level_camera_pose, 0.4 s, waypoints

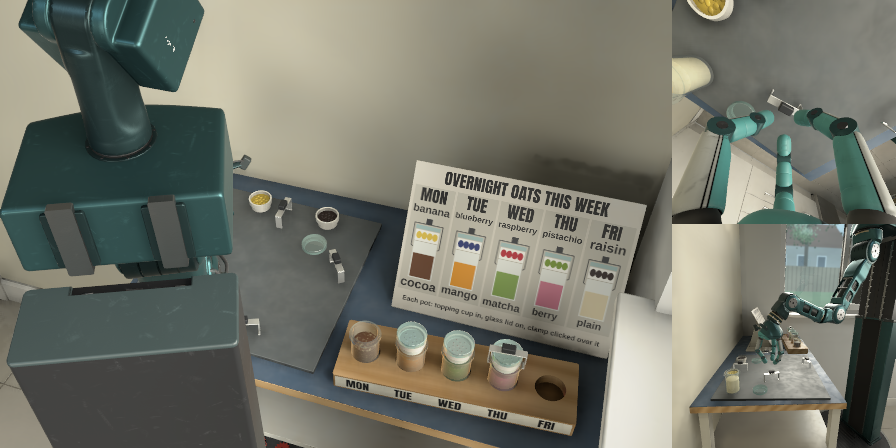R -284 1106 1153, 0 100 -1, -6 -1 -100, 29, tips 0 -23 152, 20 11 153, -20 11 152. Base. Camera 2012, -2 70 72, 100 2 0
R429776538500600499494499400029t500500500i500500500m500500500 B500500500

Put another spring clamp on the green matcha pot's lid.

R429788538500600500494500400029
